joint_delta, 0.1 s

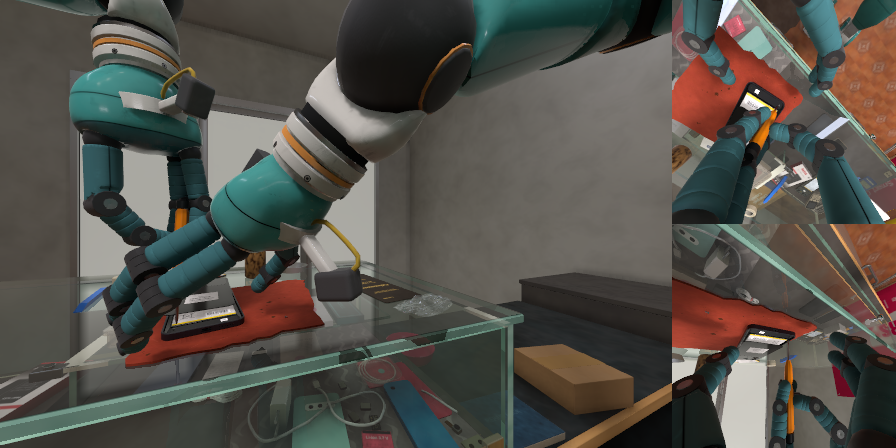R joints 117 59 -103 135 46 -46 -3, 425 -8 47, 56 46 -69, -63 77 0, 100, tips 0 -59 145, 12 58 147, -12 58 147. L joints 100 42 -62 93 -81 99 -157, 448 40 94, 4 -6 -100, -63 77 -7, 0, tips 0 -7 136, 12 -23 156, -12 -13 155. Torso joints 484. Base. Head -22 0. Camera 191 -34 114, 92 -38 0, -38 -92 0

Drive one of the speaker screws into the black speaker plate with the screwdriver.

R500500500500500500500499t500500500i500500500m500499500 L517493483511498494780500t500499499i500505499m500501500
